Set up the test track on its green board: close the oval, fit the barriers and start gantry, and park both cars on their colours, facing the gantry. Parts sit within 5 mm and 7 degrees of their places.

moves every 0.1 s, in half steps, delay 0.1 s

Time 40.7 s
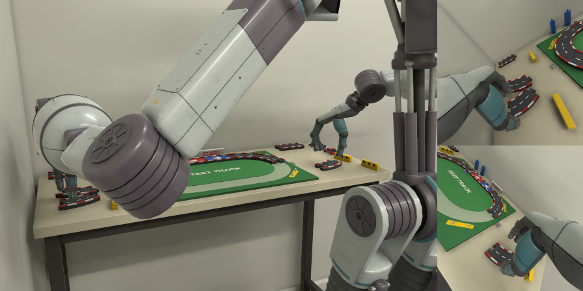C515 R594592586498600501435498576066t521515653i530601654m506601655e724511548 L398595504500600501550501413067t521486653i530399655m506399655e471542385

R500520500
hold
hold
hold
hold
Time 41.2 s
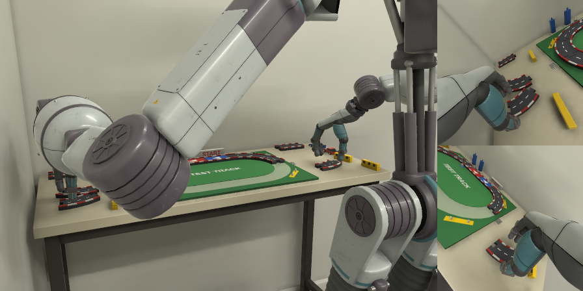C515 R594594586499600501435499576066t521515653i530601654m506601655e724513548 L398596505499600501550501413067t521486653i530399655m506399655e471542385

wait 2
R500516500 L500516500
R503530501501500502500 L500530500
R502540499 L502540499
R501534502t500503500i500498500m500498500 L501532502t500498500i500502500m500502500
R500522500t500507500i500495500m500494500e494506500 L501522502t500494500i500505500m500505500
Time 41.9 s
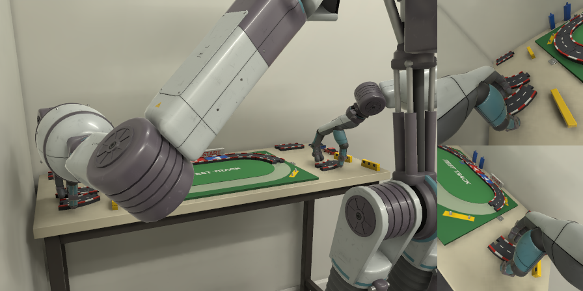C515 R595601587499600501435498576065t522516653i530601654m506601655e723515546 L399602505499600501550501413066t521485653i530399655m506399655e473544386

R500512500t500510500i500491500m500491500e497500503 L500510500t500491500i500508500m500508500
Rt500512500i500490500m500490500 Lt500489500i500510500m500510500
Ri500495500m500495500 L500506500t500489500i500506500m500505500
Ri500495500m500494500 Li500506500m500505500
Rt501502499i500498499m500498499 Lt500499499i500503499m500501499
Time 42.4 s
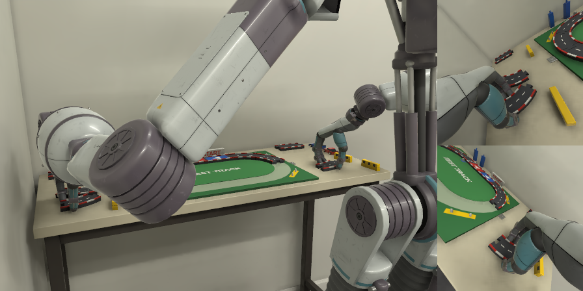C515 R595602586499600501435499576050t521521654i530591655m506591655e722515547 L399603504500600500550500413050t521478654i530408655m506409655e473544387

Rt501506499i500495499m500497499 Lt500495499i500506499m500502499
R499504503t501511499i500493499m500497499 Lt501489498i500508498m500503499
R498490501503500501500t501512499i500494499m500497499 Lt501487499
R494472500503498501500t501513498i500493499m500496499 L500502500i500507499m500504500
R474452499501486504500t501513498m500495499 L499486503
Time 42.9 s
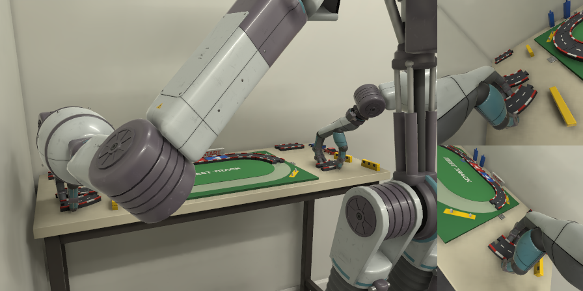C515 R594600586499600501435499576048t521522653i530590654m506590655e723514547 L399603504500600500550500413048t521479653i530410654m506410654e473544387

R453444494500472506500 L503466503503502501500m500504499
R429452488499456509500 L522444509503508501500
R415466483498446511500 L548436514504514499500
R405476480496442512500e446484561 L575446523506522498500
R401482481499440513500e437480566 L595464531507528497500
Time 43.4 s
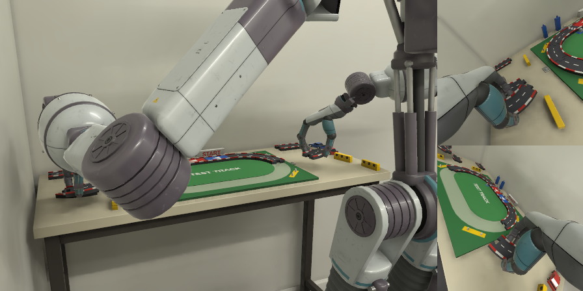C515 R577589583492600499412493547048t521522653i530590654m506590655e716511557 L407591508500600503542503409048t521478653i530410655m506410654e472541383

R402488483499440515500 L606484533507532497500
R408496483499444515500 L609492534507534497500
R422510486500452513500 L609498534507534497500
R440524488502464510500 L609496534509534496500e509504495
R466534494500480506500 L609494534509532496500e510508498
